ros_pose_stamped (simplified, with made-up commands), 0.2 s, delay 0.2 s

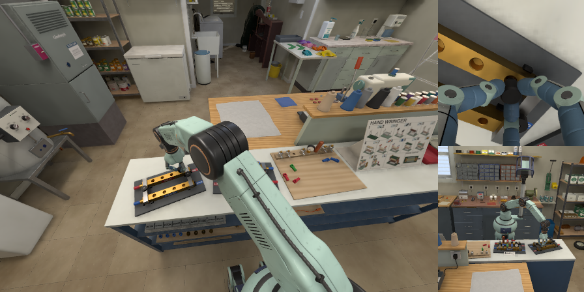R 509 364 71, 0 -2 -100, 28 -96 1, 16, tips 0 -16 145, 14 8 146, -14 9 146. Base. Head -6 47. Camera 51 202 715, 68 -7 -73, -11 -99 0
pose: {position: {x: 0.5093, y: 0.3640, z: 0.0711}, orientation: {x: 0.990, y: 0.140, z: -0.003, w: 0.008}}
gripper: {position: 0.0163}
thumb: {thumb_x: 0.0000, thumb_y: -0.0158, thumb_z: 0.1449}
index: {index_x: 0.0138, index_y: 0.0081, index_z: 0.1459}
middle: {middle_x: -0.0141, middle_y: 0.0087, middle_z: 0.1459}
base: {forward: 0.0000, left: 0.0000, turn_left: 0.000}
head: {pan: -0.106, tilt: 0.821}

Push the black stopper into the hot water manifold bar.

pose: {position: {x: 0.5090, y: 0.3643, z: 0.0540}, orientation: {x: 0.990, y: 0.140, z: -0.003, w: 0.008}}
gripper: {position: 0.0275}
thumb: {thumb_x: 0.0000, thumb_y: 0.0129, thumb_z: 0.1252}
index: {index_x: -0.0222, index_y: -0.0135, index_z: 0.1125}
middle: {middle_x: 0.0218, middle_y: -0.0143, middle_z: 0.1119}
base: {forward: -0.0001, left: 0.0001, turn_left: 0.000}
head: {pan: -0.108, tilt: 0.821}
